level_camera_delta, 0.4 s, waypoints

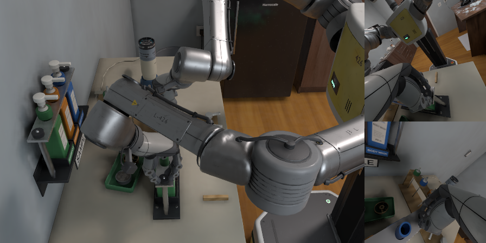R -60 681 828, 0 100 -1, -55 0 84, 17, tips 16 34 133, 26 67 135, 6 66 135, -11 47 60. L -57 680 576, 0 100 1, -85 0 -52, 17, tips 16 -35 134, 26 -68 135, 7 -68 135, -11 -46 60. Base. Camera 1638, -1 66 75, 100 2 0

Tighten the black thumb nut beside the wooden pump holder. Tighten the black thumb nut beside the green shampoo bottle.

R501499500500477500502t500499500i500501500m500501500r500500500 L501499499500488499502t500501500i500499500m500499501r500500500 B500500500
